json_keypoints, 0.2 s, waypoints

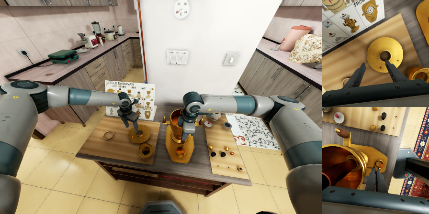R 464 -146 970, 0 -1 -100, -99 15 0, 5. L 612 184 872, 0 0 -100, -51 -86 0, 74. Camera 140 -3 1513, 73 -3 -68, -4 -100 0
{"right": {"points": [464.2, -145.0, 1090.4, 476.5, -147.5, 970.5, 452.0, -143.8, 970.4]}, "left": {"points": [612.2, 184.3, 992.4, 588.3, 143.3, 872.4, 636.1, 224.8, 872.3]}}

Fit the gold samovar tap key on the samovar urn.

{"right": {"points": [464.3, -145.0, 1084.1, 474.2, -147.2, 964.1, 454.4, -144.2, 964.1]}, "left": {"points": [612.1, 184.1, 992.4, 588.3, 143.2, 872.4, 636.1, 224.7, 872.4]}}
